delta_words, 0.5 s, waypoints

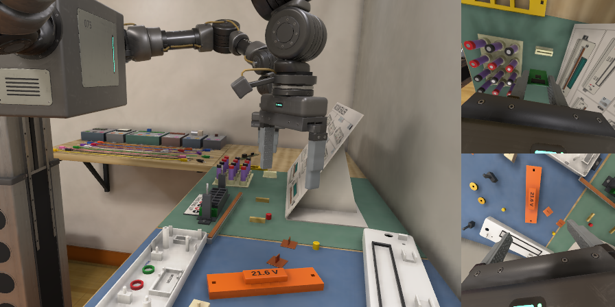R 97 144 509, 0 100 -1, -47 1 88, 110. L 131 227 1065, 0 100 0, 97 0 -25, 37. Camera 337, 1 23 97, 100 -3 0

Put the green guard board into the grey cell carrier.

R near 1 L left 96 up 10 near 172 ccw 2 close 6
